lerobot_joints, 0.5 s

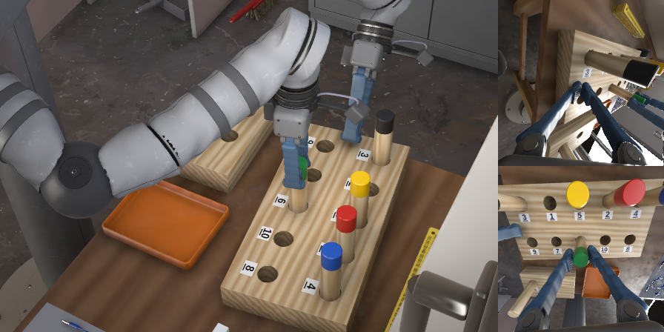R joints 60 26 -59 86 109 -131 97, 576 -146 137, 0 0 -100, -1 -100 0, 28. L joints 57 13 -54 47 117 -91 37, 640 18 65, -9 -66 -75, -10 -74 67, 0. Camera 749 -983 1073, -19 65 -73, 97 23 -5
{"right_j1.pos": 60.3, "right_j2.pos": 25.9, "right_j3.pos": -58.6, "right_j4.pos": 86.4, "right_j5.pos": 109.4, "right_j6.pos": -130.8, "right_j7.pos": 97.5, "right_grip.pos": 23, "left_j1.pos": 57.1, "left_j2.pos": 13.0, "left_j3.pos": -53.5, "left_j4.pos": 46.9, "left_j5.pos": 116.6, "left_j6.pos": -90.6, "left_j7.pos": 36.8, "left_grip.pos": 0}

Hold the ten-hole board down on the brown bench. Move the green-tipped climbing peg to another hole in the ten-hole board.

{"right_j1.pos": 55.9, "right_j2.pos": 24.5, "right_j3.pos": -56.5, "right_j4.pos": 84.4, "right_j5.pos": 103.1, "right_j6.pos": -128.3, "right_j7.pos": 93.3, "right_grip.pos": 0, "left_j1.pos": 56.9, "left_j2.pos": 12.6, "left_j3.pos": -53.5, "left_j4.pos": 46.0, "left_j5.pos": 116.3, "left_j6.pos": -90.4, "left_j7.pos": 36.0, "left_grip.pos": 0}
